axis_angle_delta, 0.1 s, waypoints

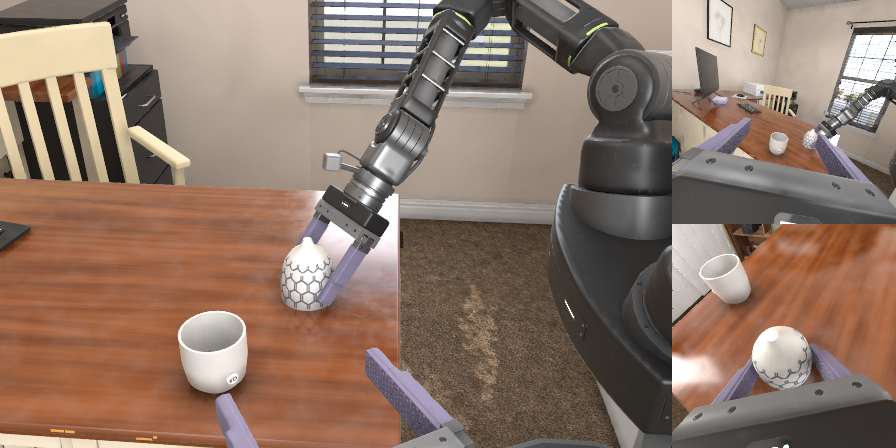R 529 -72 24, 51 41 -76, 63 -77 0, 84. L 471 399 254, 52 -85 -7, -85 -52 -3, 110. Camera 420 759 607, 7 -86 -50, -100 -8 0

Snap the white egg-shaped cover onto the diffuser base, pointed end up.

right position: 0.0 0.0 0.0; rotation: 0.78 -0.58 0.23 0.4; gripper: 7.7
left position: 0.0 -0.1 0.0; rotation: 0.60 -0.80 0.00 0.1
